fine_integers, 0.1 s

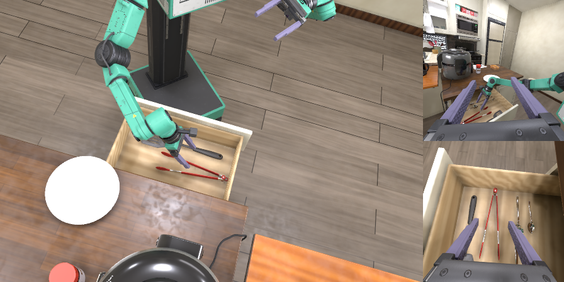R 550 -260 737, 33 35 -88, 71 -70 -1, 68. L 426 40 1137, 16 -98 -7, -96 -17 20, 80. Camera 949 -579 1912, -31 32 -89, 50 86 13
55043,-26040,73675,-26438,-11064,-6750,6800,42606,3992,113702,14622,-10082,11428,8000

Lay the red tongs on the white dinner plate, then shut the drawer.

55868,-25376,70471,-26484,-11039,-6897,6800,42579,3963,113711,14602,-10094,11435,8000
